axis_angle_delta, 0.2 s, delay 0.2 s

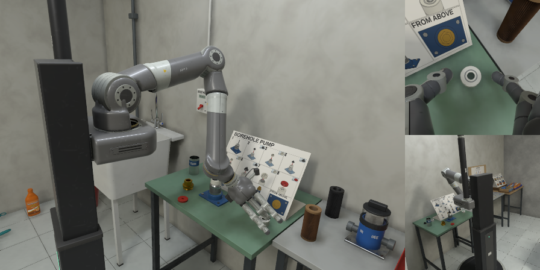R 543 -206 67, 63 -30 -71, -39 -92 4, 69, tips 0 -48 176, 30 125 157, 0 45 178, -30 125 157. Base. Camera -174 -838 659, 53 79 -30, 84 -55 4

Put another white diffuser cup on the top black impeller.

position: 0.8 -0.4 -3.9; rotation: -0.03 -0.08 -1.00 0.5; gripper: 6.3; thumb: 0.0 0.4 0.0; index: 0.0 0.1 -0.1; middle: 0.0 -0.3 0.0; ring: 0.0 0.0 -0.1
base: 0.0 0.0 0.0
